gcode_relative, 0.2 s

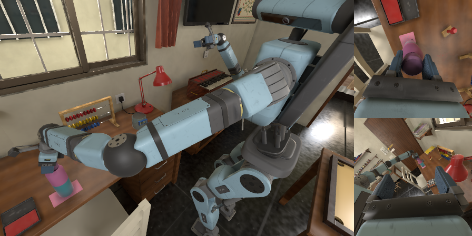R 552 -116 623, 20 98 -7, 87 -21 -44, 94. L 586 802 215, 15 31 -94, 90 -43 0, 45. Camera -44 781 813, 50 -63 -59, -73 -67 10

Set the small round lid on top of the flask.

T2 G91 G1 X0.0 Y0.0 Z0.0 A0.0 B0.0 C0.0 S84.8
